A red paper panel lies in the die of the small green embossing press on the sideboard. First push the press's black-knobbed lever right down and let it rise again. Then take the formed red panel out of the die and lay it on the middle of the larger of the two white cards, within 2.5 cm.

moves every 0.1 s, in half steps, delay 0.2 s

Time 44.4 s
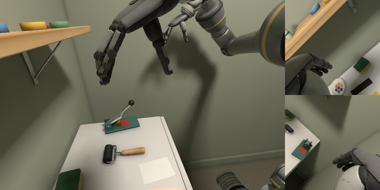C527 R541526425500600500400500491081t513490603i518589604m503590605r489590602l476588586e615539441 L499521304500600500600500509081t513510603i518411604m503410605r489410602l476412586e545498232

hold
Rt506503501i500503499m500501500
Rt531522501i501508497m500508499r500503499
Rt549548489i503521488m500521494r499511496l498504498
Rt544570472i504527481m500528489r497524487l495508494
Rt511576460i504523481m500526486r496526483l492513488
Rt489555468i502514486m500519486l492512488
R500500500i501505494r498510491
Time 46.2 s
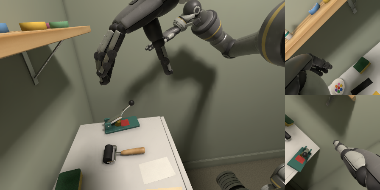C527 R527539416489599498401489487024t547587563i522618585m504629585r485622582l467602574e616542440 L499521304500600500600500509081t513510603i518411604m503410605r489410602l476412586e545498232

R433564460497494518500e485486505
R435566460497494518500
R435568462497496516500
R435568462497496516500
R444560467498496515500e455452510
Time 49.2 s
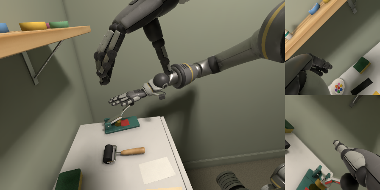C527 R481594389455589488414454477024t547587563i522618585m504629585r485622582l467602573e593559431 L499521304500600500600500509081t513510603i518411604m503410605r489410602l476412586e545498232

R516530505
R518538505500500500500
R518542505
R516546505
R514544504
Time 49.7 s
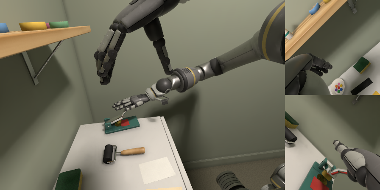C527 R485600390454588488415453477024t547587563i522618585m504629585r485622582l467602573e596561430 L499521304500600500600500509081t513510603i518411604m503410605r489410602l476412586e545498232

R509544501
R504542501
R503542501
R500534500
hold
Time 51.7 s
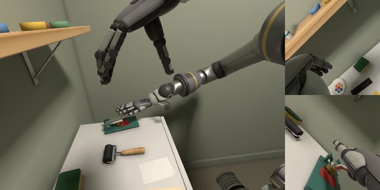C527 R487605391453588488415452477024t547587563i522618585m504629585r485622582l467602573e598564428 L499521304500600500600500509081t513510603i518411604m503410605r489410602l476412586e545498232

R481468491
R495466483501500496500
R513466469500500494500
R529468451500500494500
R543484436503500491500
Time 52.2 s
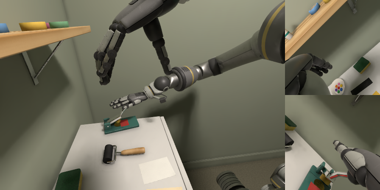C527 R483596388455589488414454477024t547587563i522618585m504629585r485622582l467602573e594560430 L499521304500600500600500509081t513510603i518411604m503410605r489410602l476412586e545498232

R550508432504500486500
R551528442503500484500
R549550468503500484500
R542568495505500482500
R531574524505498482500
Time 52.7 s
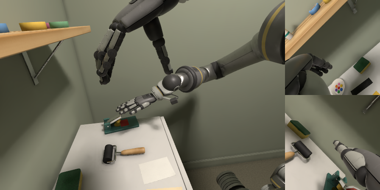C527 R494594373464593491410463476024t547587563i522618585m504629585r485622582l467602573e596565427 L499521304500600500600500509081t513510603i518411604m503410605r489410602l476412586e545498232

R517568547505498482500
R500552565505500482500
R485534574503500484500
R478518570503500489500
R483512558501500491500
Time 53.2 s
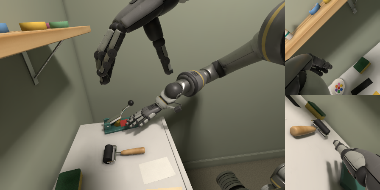C527 R501611381480598495406479474024t547587563i522618585m504629585r485622582l467602573e598562430 L499521304500600500600500509081t513510603i518411604m503410605r489410602l476412586e545498232

R490506535
hold
R500502500
hold
hold
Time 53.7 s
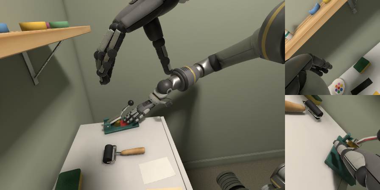C527 R497614393487599496404486474024t547587563i522618585m504629585r485622582l467602573e595556433 L499521304500600500600500509081t513510603i518411604m503410605r489410602l476412586e545498232

hold
R501502497
hold
R499502498
hold
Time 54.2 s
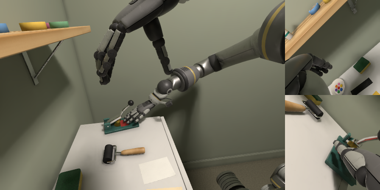C527 R497614393486599496404486474024t547587563i522618585m504629585r485622582l467602573e595556433 L499521304500600500600500509081t513510603i518411604m503410605r489410602l476412586e545498232

hold
hold
R498508501
R494516502
R496518501
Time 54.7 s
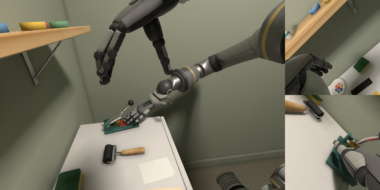C527 R497614393487599496404486474024t547587563i522618585m504629585r485622582l467602573e595556432 L499521304500600500600500509081t513510603i518411604m503410605r489410602l476412586e545498232

R500514500
R509510501i500502497
R518508505501500497500m500498502
R535508510i501501498m499498503
R546506513i501501498m499497504
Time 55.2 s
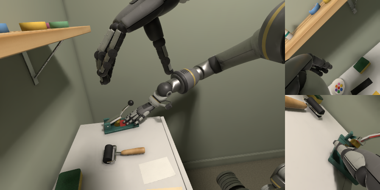C527 R497617393485599495405485474026t547587563i522620582m504631583r485622582l467602573e595558432 L499521304500600500600500509081t513510603i518411604m503410605r489410602l476412586e545498232

R550506513
R548506512i501500498m500497503
R541506510i501500498
R530504507i501500498m500496504e512474513
R514496504i500500497m500495506r500499501
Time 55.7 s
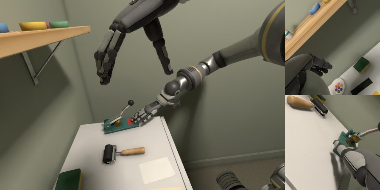C527 R507617396485599496405485474026t547587563i522621581m503631583r485623581l467602573e603552436 L499521304500600500600500509081t513510603i518411604m503410605r489410602l476412586e545498232

R504486499502500493500
R500468500505500482500i500501497m500496505
R502452499507500470500i500500501
R504444501510500465500m500499500
R509450501508500466500i500498503m500502498
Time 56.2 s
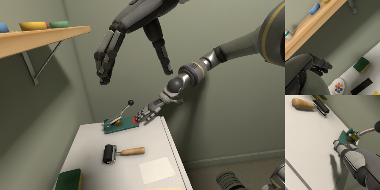C527 R511614397491600498404491474024t547587563i523621579m504627588r485622582l467602573e602545439 L499521304500600500600500509081t513510603i518411604m503410605r489410602l476412586e545498232

R507470502505500477500i500499501m500503497
R503490501
hold
hold
hold
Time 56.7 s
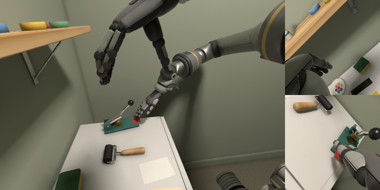C527 R513604397514599504404514474025t547587563i523620581m504629586r485622582l467603573e596540440 L499521304500600500600500509081t513510603i518411604m503410605r489410602l476412586e545498232

hold
Rt508494503i498497504m500496504r500499501
Rt519473517i495487513m499460520r500483512l500493506
Rt512447532i492477519m500422507r503440516l505465516
Rt484427538i492477516m502417474r506417489l513437500
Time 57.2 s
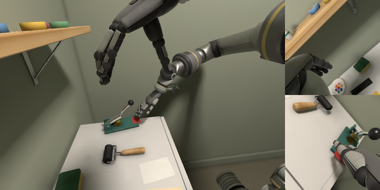C527 R513604397513599504404514474025t548586564i522620582m504628587r485621582l467603573e596540440 L499521304500600500600500509081t513510603i518411604m503410605r489410602l476412586e545498232

Rt451425527i495480511m502446461r506432464l514440475
Rt457450512r504468461l506463465
Rt469472500l505490474
Rm500499495r500499493l504499491
Rt494495498m500500496r500500495l502500496
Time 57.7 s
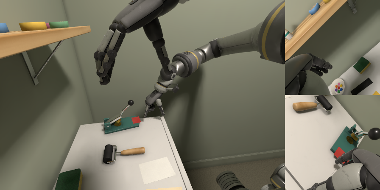C527 R513604397513599504404514474051t526500606i513591603m505537568r491534565l479533562e596540440 L499521304500600500600500509081t513510603i518411604m503410605r489410602l476412586e545498232

Rt497498499l501501497
Rr500500498l500500499
Rr500500499l500500499
hold
hold
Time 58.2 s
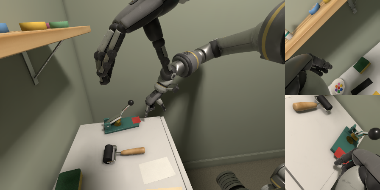C527 R513604397513599504404514474061t513489603i513589604m505536563r492533556l482533551e596540440 L499521304500600500600500509081t513510603i518411604m503410605r489410602l476412586e545498232

R501502502509484501500t500507502i500493502
R500504506518466505500t500511502i500489502
R499504511527450506500t500514501i500487501
R500504513532440507500t500512500i500488500
R497504511535436506500t500510500i500490500
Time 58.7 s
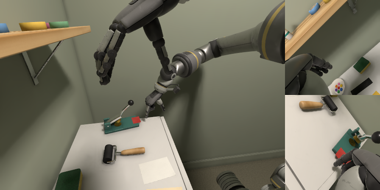C527 R513604398511599512408514464053t513494604i513583605m505536563r492533556l482532550e596539440 L499521304500600500600500509081t513510603i518411604m503410605r489410602l476412586e545498232

R495504512535436506500t500509500i500490500
R493504511535436506500t500510500i500489500
R492504509535436506500t500511500i500489500
R490502507533436506500t500510500i500489500
R488502508533436506500t500509500i500495500
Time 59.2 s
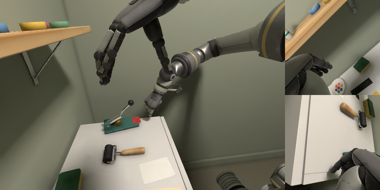C527 R511605403489590542440528425028t513511605i513566605m505536563r492533556l482532550e594539440 L499521304500600500600500509081t513510603i518411604m503410605r489410602l476412586e545498232

R487502506535436504500t500503500i500494500
R486502502535436504500t500504500
R485502500532436502500t500504499i500495499
R485502500532436502500t501515496i502486495m500500498r500501498l500501498
R484502497532436502500t500502500i499500500m500501500r500501500l500501500
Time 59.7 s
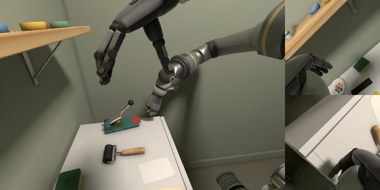C527 R507605404455573552487552416012t513521605i513555606m505536563r492533556l482532550e591540439 L499521304500600500600500509081t513510603i518411604m503410605r489410602l476412586e545498232

R485500492532436502500t500505499i500495499m500500499r500500499l500500499
R484502490532438501500t499494501i498507502m500500501r500500501l500500501
R484502490532438501500t499496501
R486504488532436501500i499505501
R487504485531436499500
